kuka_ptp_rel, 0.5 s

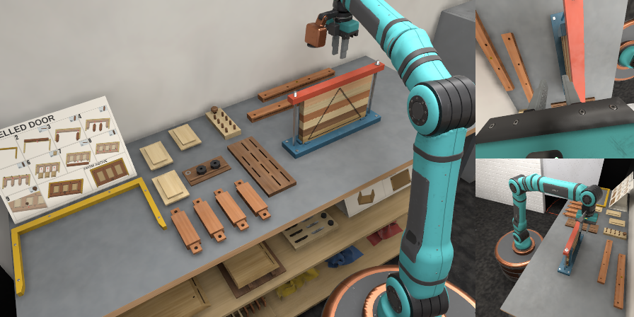R joints 9 9 75 0 96 -109, 729 -107 300, 0 -1 -100, -99 -17 1, 30. Base. Camera -309 616 915, 72 -22 -66, -35 -93 -8

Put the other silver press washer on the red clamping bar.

PTP_REL {A1 -10.06, A2 -0.87, A3 7.69, A4 -0.04, A5 -6.84, A6 10.05}
